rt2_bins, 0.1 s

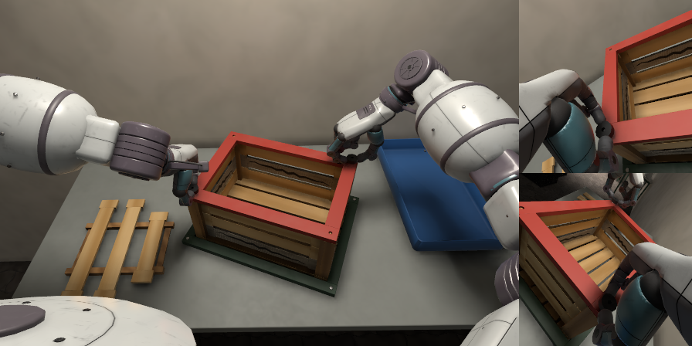R 840 -153 185, 1 1 -100, -37 93 0, 11, tips 24 35 133, 26 77 136, 9 55 80. L 613 181 187, -1 -2 -100, -94 -34 1, 11, tips 25 -35 133, 26 -77 135, 9 -56 78. Base. Camera 191 -175 764, 65 28 -71, 36 -93 -3

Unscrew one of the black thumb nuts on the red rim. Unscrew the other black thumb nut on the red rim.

0 127 129 128 129 127 159 255 128 128 128 128 128 128 128 128 128 127 128 128 128 129 159 255 128 128 128 128 128 128 128 128 128 128 128 128
